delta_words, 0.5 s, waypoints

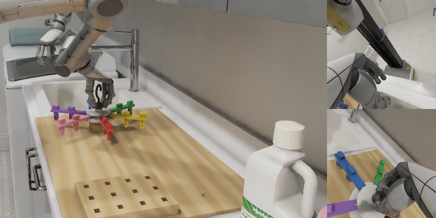R -216 425 1402, -1 100 0, 74 1 67, 19, tips 16 32 134, 25 68 135, 7 67 135, -11 62 131. L -502 355 1771, 0 100 0, 37 0 93, 38, tips 14 -23 134, 26 -77 136, 7 -77 136, -11 -43 71. Base. Camera 541, 1 30 95, 100 -4 0

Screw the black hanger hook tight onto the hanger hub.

R away 2 cw 55 close 14t501517495i499491497m500496499r500501500 L right 0 close 1t500500500i500500500m500501500r500500500 B500500500
